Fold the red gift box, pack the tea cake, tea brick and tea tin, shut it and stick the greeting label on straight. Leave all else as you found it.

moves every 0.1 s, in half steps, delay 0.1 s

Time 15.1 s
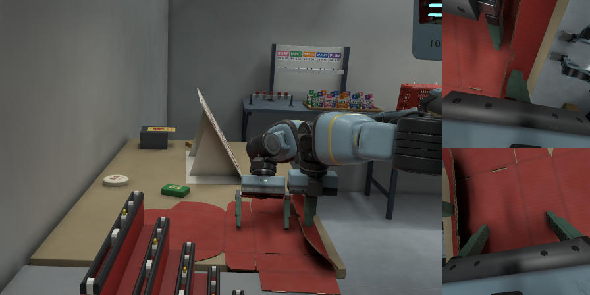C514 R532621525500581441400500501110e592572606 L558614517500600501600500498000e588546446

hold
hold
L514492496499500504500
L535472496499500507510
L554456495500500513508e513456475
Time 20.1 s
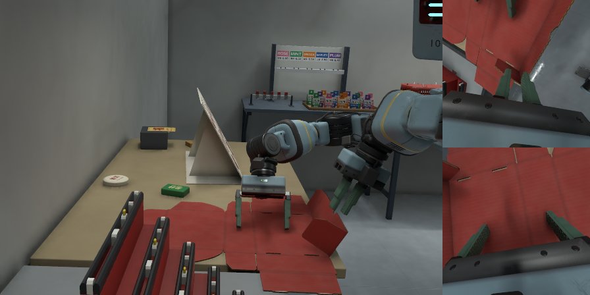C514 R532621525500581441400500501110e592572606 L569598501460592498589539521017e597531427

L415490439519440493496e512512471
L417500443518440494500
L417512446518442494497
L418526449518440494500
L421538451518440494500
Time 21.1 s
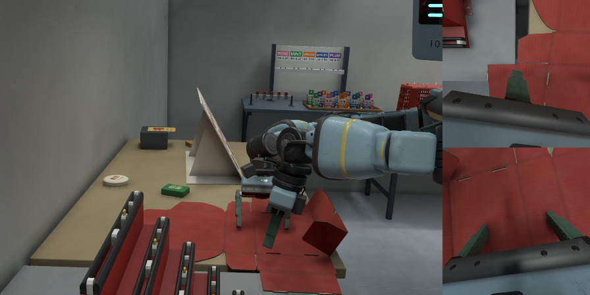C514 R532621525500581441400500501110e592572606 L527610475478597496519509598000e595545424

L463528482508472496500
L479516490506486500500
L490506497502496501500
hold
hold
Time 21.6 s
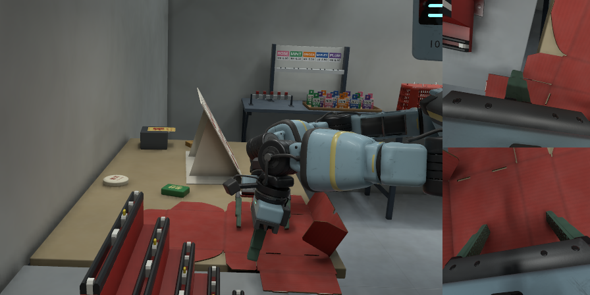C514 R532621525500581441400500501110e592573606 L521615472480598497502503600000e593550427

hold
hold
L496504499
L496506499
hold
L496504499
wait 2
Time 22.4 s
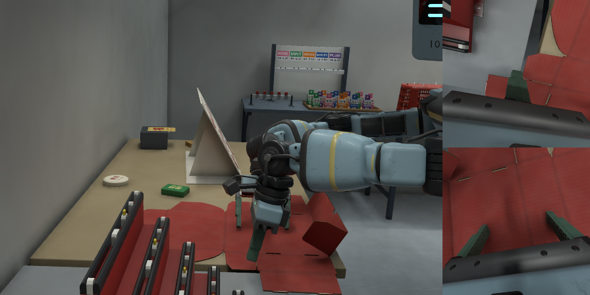C514 R532621525500581441400500501110e592573606 L521615472479598497502503600000e593550427

L494516500
L493530499
L491536498501502498500
L490532499
L494528500
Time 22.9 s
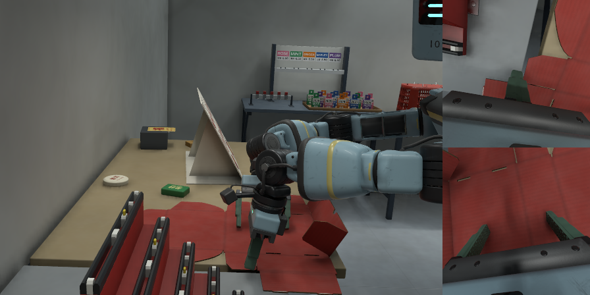C514 R532621525500581441400500501110e592573606 L520620472480598498503503600000e592552428

L497522500
L497518503
L498514509
L497514516
L498512524
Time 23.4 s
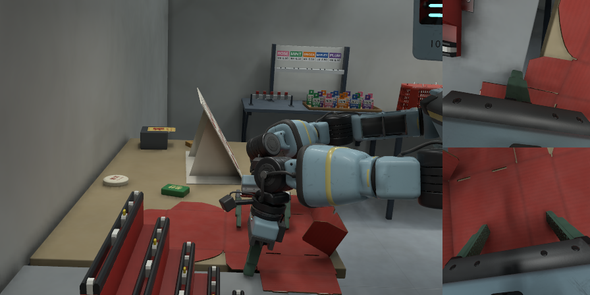C514 R532621525500581441400500501110e592573606 L520623472480598497502503600000e592555429

L496508526
L497502519e497490510
L497496513e498490506
L497488516
L496484517506502500500
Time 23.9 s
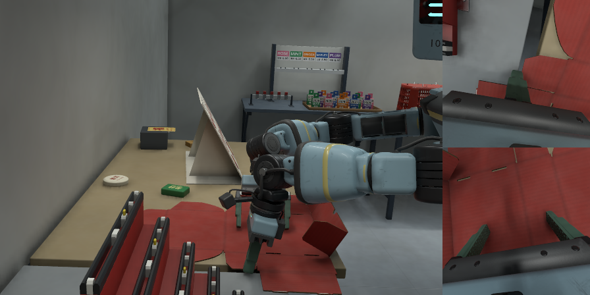C514 R532621525500581442400500501110e592572606 L520623474480598496502504600000e591553431

L497482519511502499500
L498480521517500501500
L498480524521500500500
L497476531524502499500
L496476536526502501500
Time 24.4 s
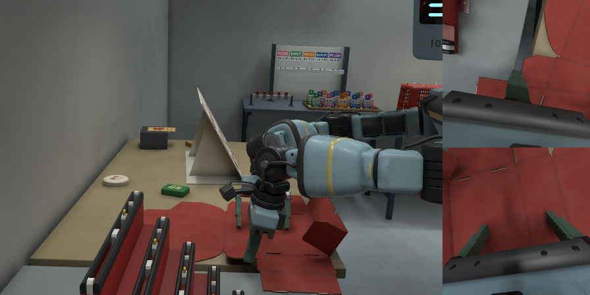C514 R532621525500581442400500501110e592572606 L520617476480598506502494600000e592552428

L498474543526502501500
L497476550524502499500
L498484556517502499500
L496484549508500499500
L498486548e492488525
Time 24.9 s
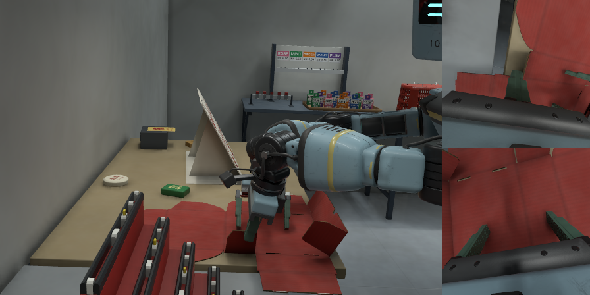C514 R532621525500581441400500501110e592572606 L520609487481595523503477597000e592553427

L497494550e490486531
L497504550
L497514547
L497522547
L497530544
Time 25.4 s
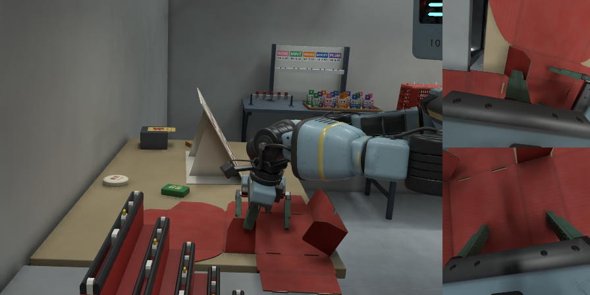C514 R532621525500581441400500501110e592572606 L520609500481595524503476597000e590551436

L499536538
L499540536502500501522
L496536539503500500500
L496528539504500498500
L496520526503500500500
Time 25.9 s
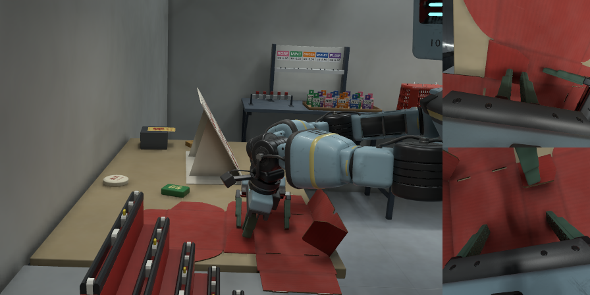C514 R532621525500581441400500501110e592572606 L521618511481595525503475597022e587556444

L498514509
hold
hold
hold
L497494497498500499500
L497480497496500499503
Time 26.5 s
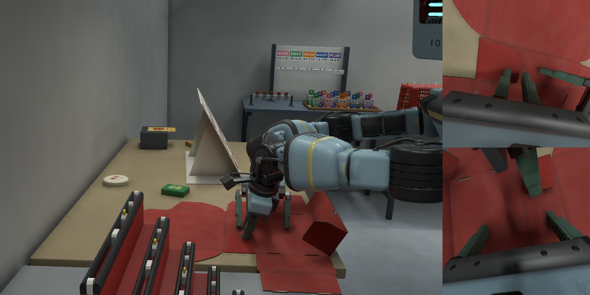C514 R532621525500581441400500501110e592572606 L521620513481595526503474597022e587558446

L496462492493500499503e499466504
L496454483489500501503
L496452471487500500500
R505534497506500502490 L497456466487500500507
R511512509509500502500 L499466483490500502500
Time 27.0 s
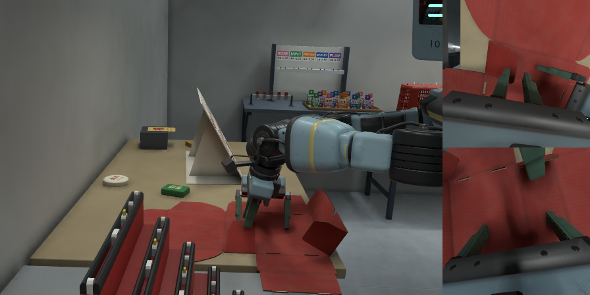C514 R532621525500581441400500501110e592573606 L521609509480596518503482598026e587550446

R516484524514500502479 L502478510493500502511
R522446539517502501500e505446541 L511488527493498505500
R529412546519502503481 L521496534494498508512
R547416556521500502500 L531514531494500508500
R563434561525500505487 L534532528492500506511
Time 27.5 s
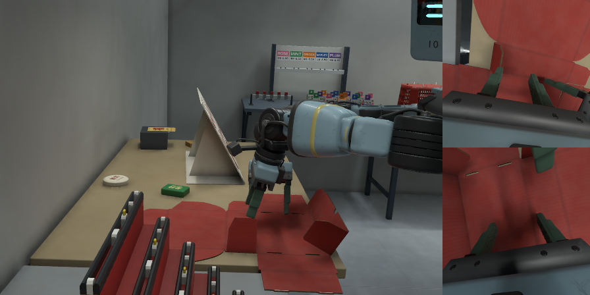C514 R536613531499587450400500502076e593563614 L522604511477597511503489599051e587545448

R578466566526502506500 L530542523491500508500
R592494565528502508490e537462568 L525546516494500508508e498504506
R602508565526502509500e540470565 L518548507495500506500
R603510564526502509490e541476560 L510542501495500506505
R603512564526502509500e538480551 L508538499495500503500
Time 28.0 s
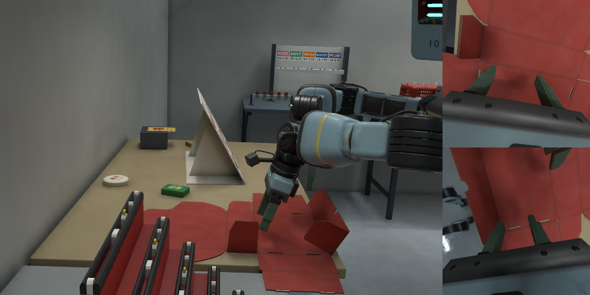C514 R559602550491596474400491502046e601551632 L530614517469595504503497600075e587546450

R602514562526502509490e536482544 L506530500496500505500
R595522562527504512500e533486538 L503524500
R579534559525504516500 L501524498500500500500
R530552539517502520500 L498520499
R484568516506500521500 L497518500
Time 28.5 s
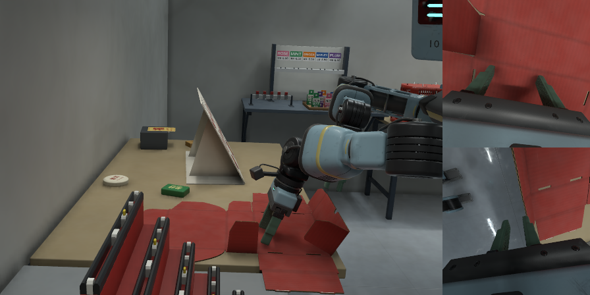C514 R585608566478598498402478502026e611547643 L532622516467594501503500600080e587550450

R468564504503500518500 L497524500
R470548501501500514500 L496526499
R482526500 L496528499
R492510501
R494504500500500500500
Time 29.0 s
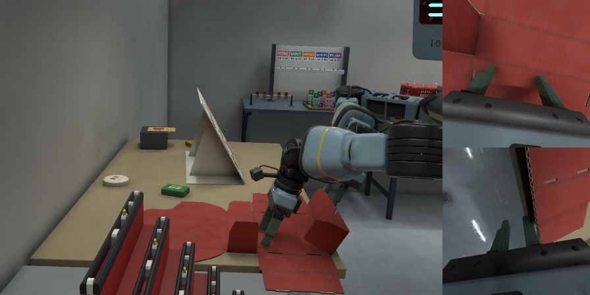C514 R580621568464593502407464501026e610555643 L532622516466594501503500600080e587550451

hold
R494500500499500502500
R479492506499500507500
R463484510500498513500
R461482506501498511500
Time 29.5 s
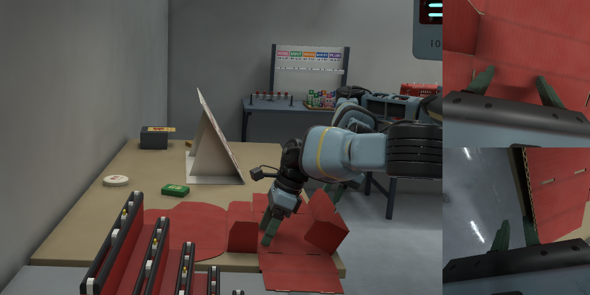C514 R578620569461592501408461502026e611555644 L532622516466594501503500600080e587550451

R464486499500500503511
R470490493e491486489
R475490487500500500519
R478492479
R481494473500500500509
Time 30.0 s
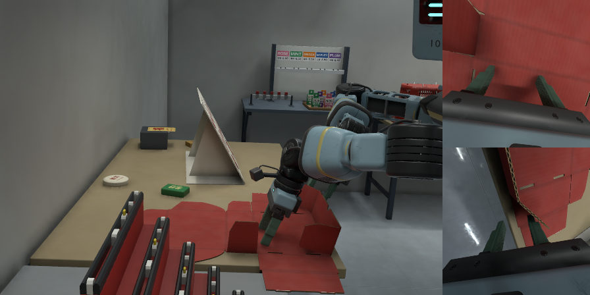C514 R570616568458591501409458501049e610553642 L532622516466594501503500600080e587550451

R483496467
R487498463
R492500459
R492502459500500500495
R495502459
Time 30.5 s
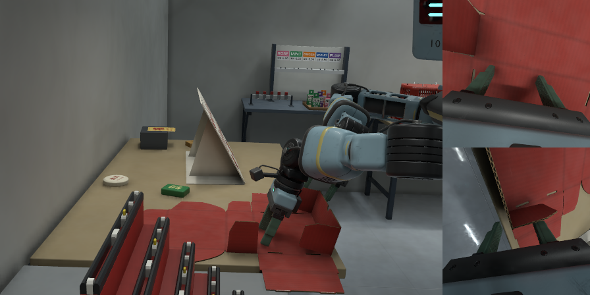C514 R567615560457590501410457501058e603553634 L532622516466594501503500600080e587550451

R496502458500500500486e477494462
R501504462
R504506464500500500488
R506508471
R508508478500500500482
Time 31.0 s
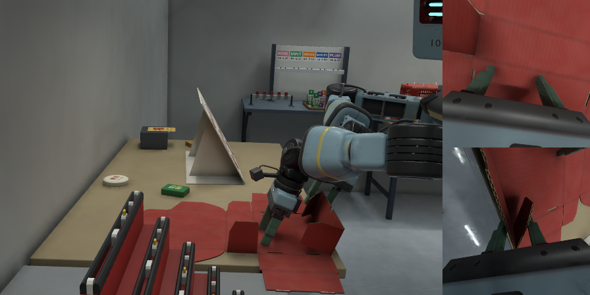C514 R568615549457590502410457501032e597552624 L532622516466594501503500600080e587550451

R506506484
R502506486500498500491
R499504492
R498504493498500499500 L497528500
hold
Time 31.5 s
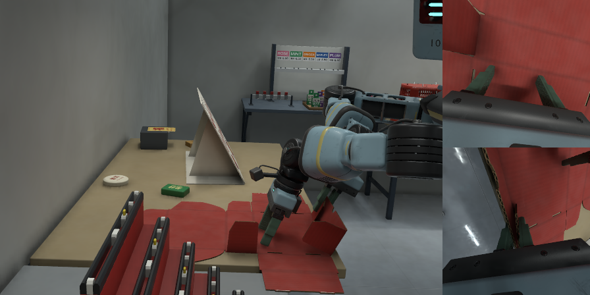C514 R570616545457590502410457501011e595553620 L531622516466594501503500600080e587550451

R498502496500500500515
hold
R501496498
R512474502
R521446502498500499500
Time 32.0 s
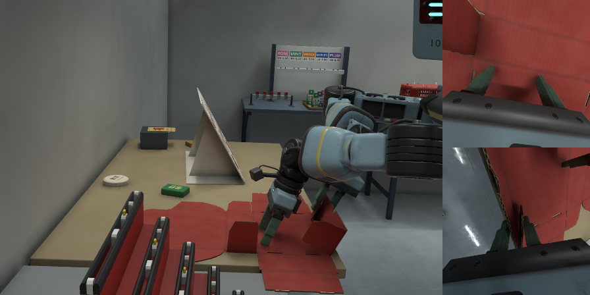C514 R570616544457590502410457501026e595553620 L531622516466594501503500600080e587550451

R517426511497510497500e510454513
R501420524493522496494e514454520
R465442541488540495500e521472534
R432470555484554494496
R417486561481558492500
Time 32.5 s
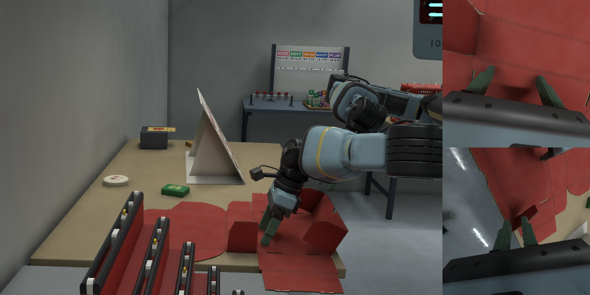C514 R571598549459591504411459518020e598544625 L531622516466594501503500600080e586550451

R416490560480560493496
R417500558481560494500
R418512557481560494496
R421526551481558494500e499518502
R422538546481558494500e495518496
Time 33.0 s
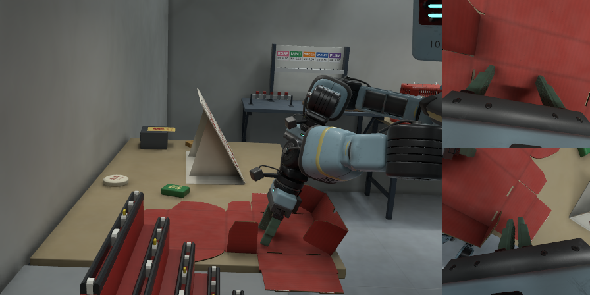C514 R550596565468594507435472570008e601548631 L531622516466594501503500600080e586550451

R421546544483558496500
R423554542483558496492
R429550537484552494500
R439546532485546496500
R449536523488536498500
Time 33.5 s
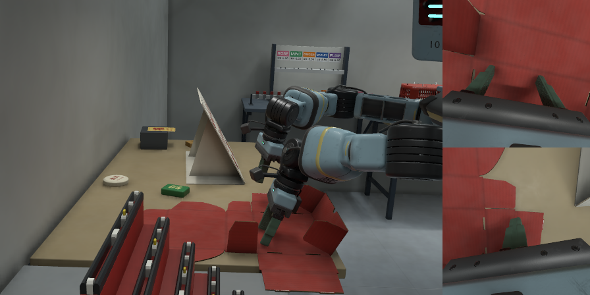C514 R532607576476597506476488596000e599555628 L531622516466594501503500600080e586550450

R462528517491526498500
R479516509496514499500
hold
R496502499
R494502500500500500500
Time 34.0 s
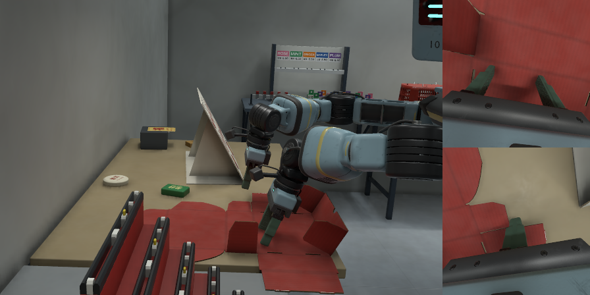C514 R523614581480598504501496600000e597559624 L531622516466594501503500600080e586550451

hold
R497504500
R497516500
R496530499
R496536499
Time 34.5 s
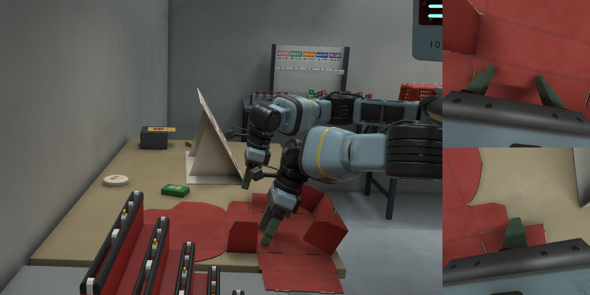C514 R522614581479598504501496600000e597560624 L531622516466594501503500600080e586550451

R496536499e498508496
R494530500
R496524499
R497520495
R498512490
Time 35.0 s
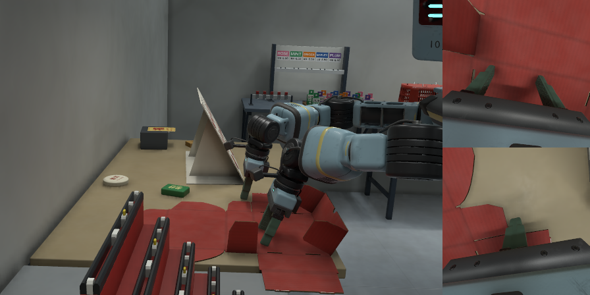C514 R522622581479598504501496600000e596562623 L531622516466594501503500600080e586550451

R497512482
R498512475
R497508476
R497502485
R498494487
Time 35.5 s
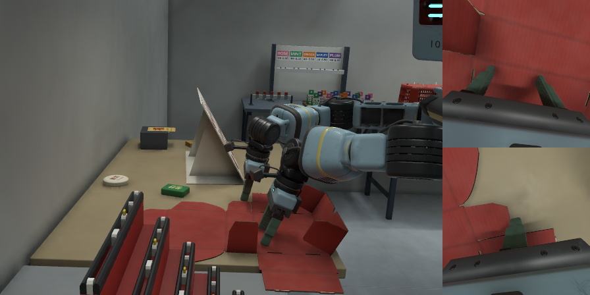C514 R522622578479598505502495600000e595563621 L531622516466594501503500600080e586550451

R496488486
R496484483493498499500
R497482482490498499500
R497480479484500500500
R498478477479500500500
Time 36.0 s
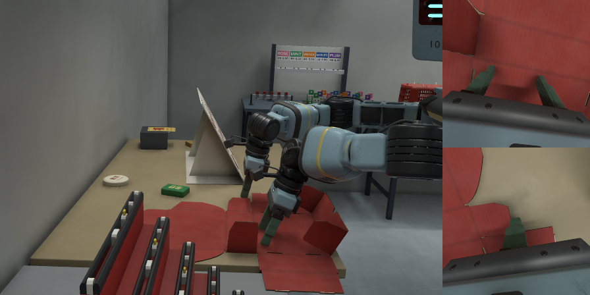C514 R522619578480598503501497600000e596561621 L531622516466594501503500600080e586550450

R499478473476498501500
R499476467474498499500
R498474459474498499500
R497478453477498499500
R498484446484498500500e493496486
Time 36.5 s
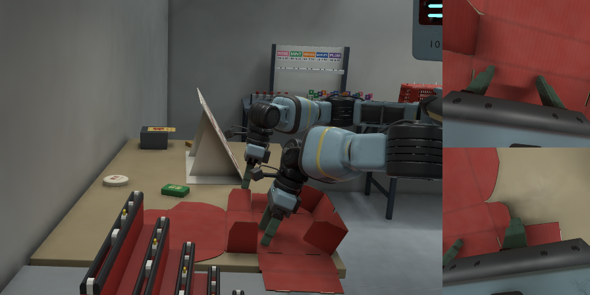C514 R522611573479596485502516599000e597561625 L531622516466594501503500600080e586550450

R496484449493500499500e491488479
R497486451496500499500
R497496451
R494504451
R496512452
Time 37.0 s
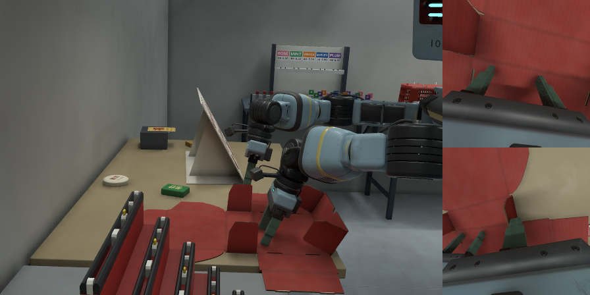C514 R522607559479595477501524597000e594560619 L531622516466594501503500600080e587550451

R496522452
R496530458
R497536463
R497540463500500500522
R497536461497500500500
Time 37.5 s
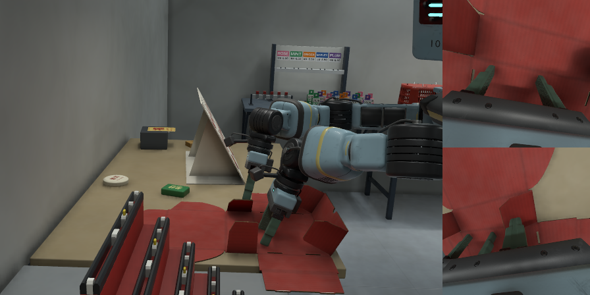C514 R522612547479595477501524597000e591563611 L531622516466594501503500600080e587550451

R497528461e495508475
R498520475
R496514492
R496510499
hold
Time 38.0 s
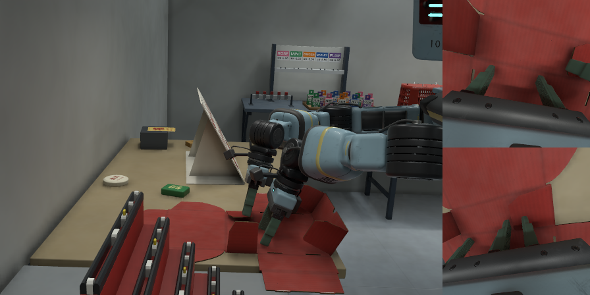C514 R522619540479595476501525597022e590565605 L531622516466594501503500600080e586550451

hold
R496492499500500500503
R494478500503500500506
R487464510510500501500
R478460520517500499500
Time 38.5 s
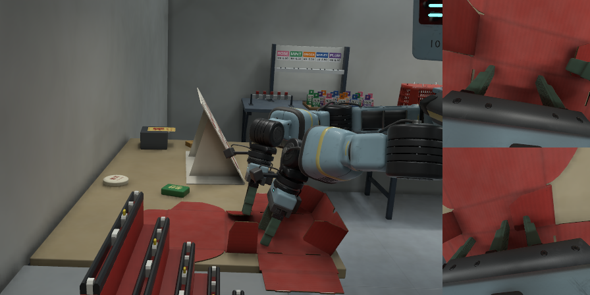C514 R521616540479595477501524597028e590564605 L531622516466594501503500600080e587550451

R473462535520500498500
R471474549521500500496
R472496570524500499500
R476518574521500500500
R484520550513500500500e502496510
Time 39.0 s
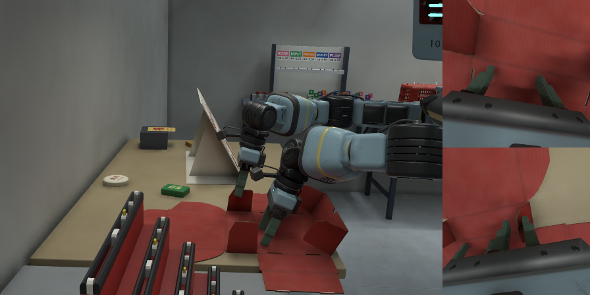C514 R516608551479598495501505600024e589557600 L531622516466594501503500600080e586550451

R491508516506500500500
R496502502
R498504499500500500493
hold
R497502500500500500493
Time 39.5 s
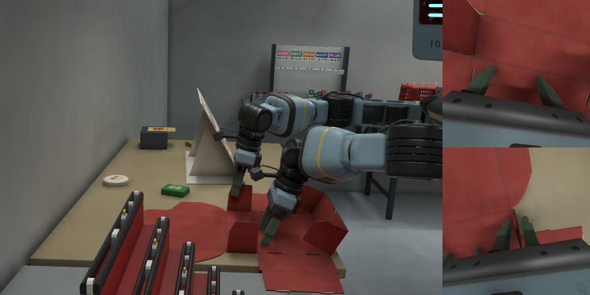C514 R514610557479598501501499600017e589557601 L531622516466594501503500600080e586550451

hold
R497504500498500499497
hold
R496504502501500498497
hold
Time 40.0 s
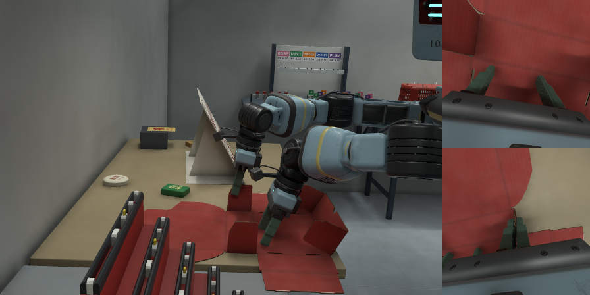C514 R514610557479598500501500600004e589557601 L531622516466594501503500600080e586550451

hold
R500500503502500501500
R507494504500500503500
R516490503500500503504
R521484502500500503500
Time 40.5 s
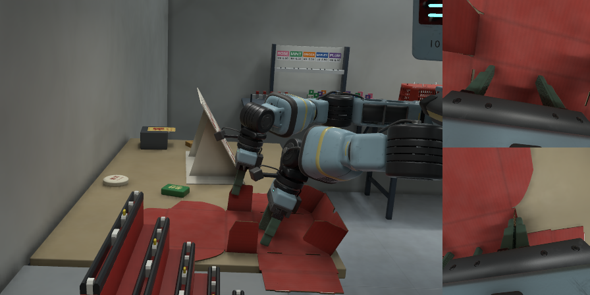C514 R515610557477597500501500600002e589556603 L531622516466594501503500600080e586550451

R528482500502500504500
R534482500502498504500
R538484498502498504504
R541486498500498506500
R544492498500496506500
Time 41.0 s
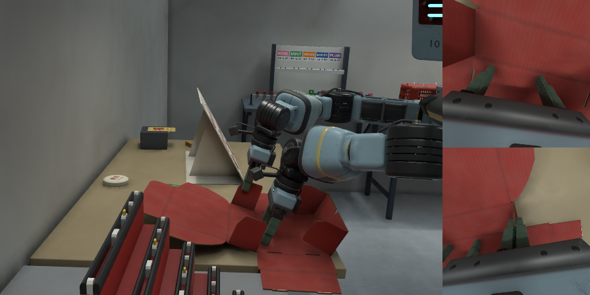C514 R522607558470595502503499600003e592555613 L532622517466594502504500600080e586550451

R544496495499496504500
R544504495499496504500e511494527
R541510495500496503500
R539518494502496501500
R538524495502496501500
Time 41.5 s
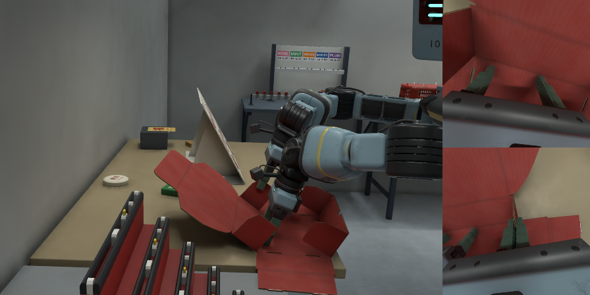C514 R532606558461592501503500600004e596554622 L532622517467594502504500600080e586550450

R532528496500496500500
R527532496500496497500
R521532497501496496500
R515534497503496497500
R507548498
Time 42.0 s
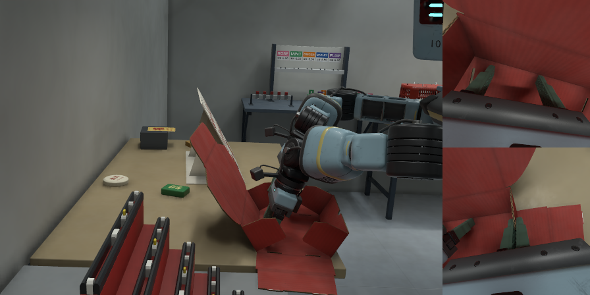C514 R539608557456590501503500600004e598556626 L532622517466594501504500600080e586550451

R501564498
R496576499502498491500e496526492
R490576499502498491500
R489570501
R489560501501496493500
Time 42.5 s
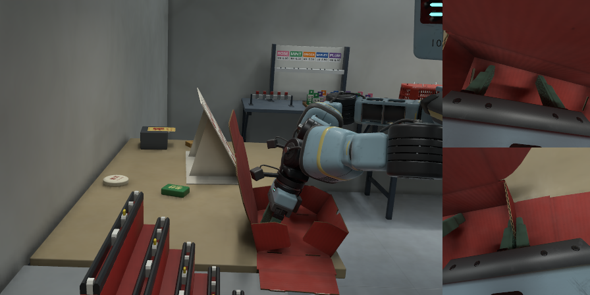C514 R541617557457590501503500600003e598560626 L532622517466594501503500600080e587550451

R489548501501498480500
R492536501502500467500
R493532502501500462500
R494532500501498462500
R494530500501498474500
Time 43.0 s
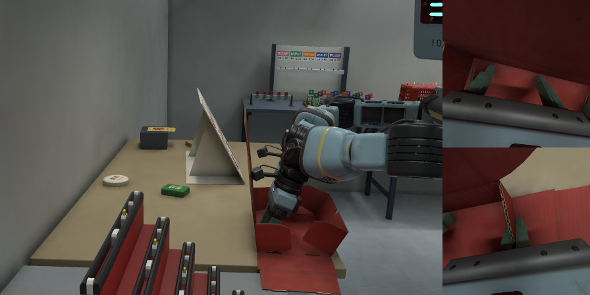C514 R541621557473596501502500600003e596562622 L531622517465594501502500600080e586550451

R494530500
hold
hold
R502516501501504496500
R508506499501506496521e498492499
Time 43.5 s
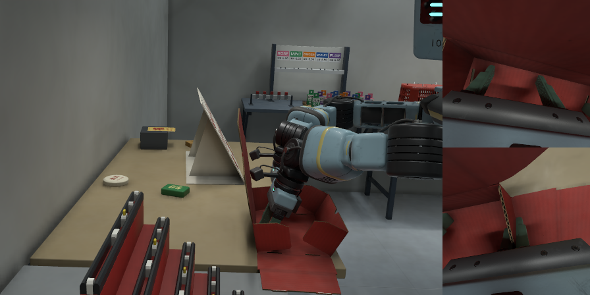C514 R541622557482598500501500600003e595562620 L531622517465594501502500600080e586550451

R510500501502506501500
R507496501500502506500
R500496500500500506500
R497498497500500503500
R496482499
